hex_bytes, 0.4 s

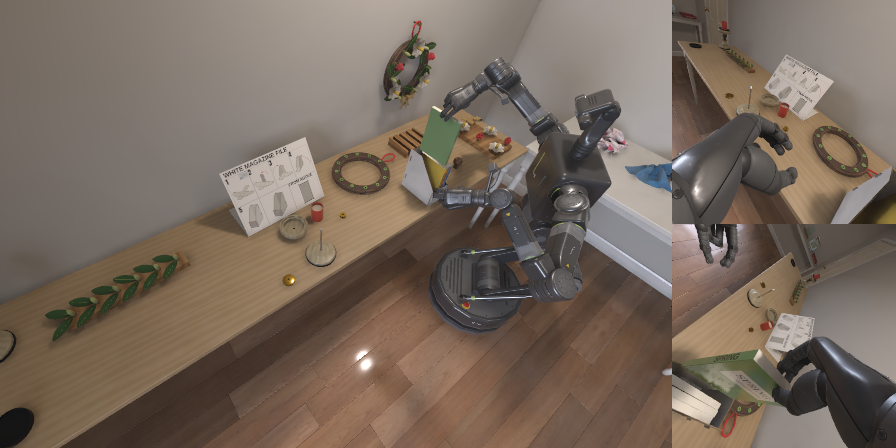R 474 709 1129, -25 91 33, -81 -1 -59, 10, tips 15 33 124, 25 58 125, 5 59 125, -10 43 56, -22 42 51. L 437 846 847, -17 62 77, 98 0 22, 24, tips 15 -27 124, 24 -66 126, 7 -67 126, -10 -40 66, -21 -39 59. Base. Camera 1961, 3 78 62, 100 -4 0

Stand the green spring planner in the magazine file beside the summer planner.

9A181ABCC8147F8816FFF8008008008008008008008008008008008008008008007FF7FB802800800800BE9800800800800800800800800800800800800800800800800800800
